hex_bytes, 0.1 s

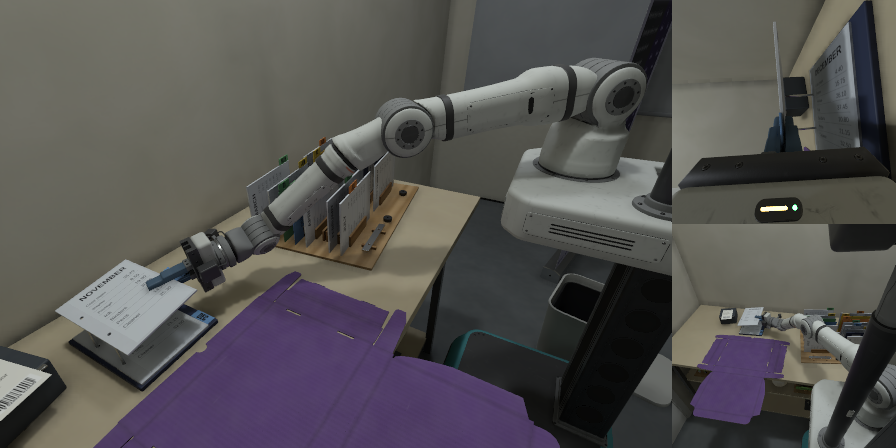R -357 435 521, -80 12 -59, 6 99 12, 3. Base. Camera 535, -1 51 86, 100 3 0

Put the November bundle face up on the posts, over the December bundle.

7FF81F807800800800FF0800800800
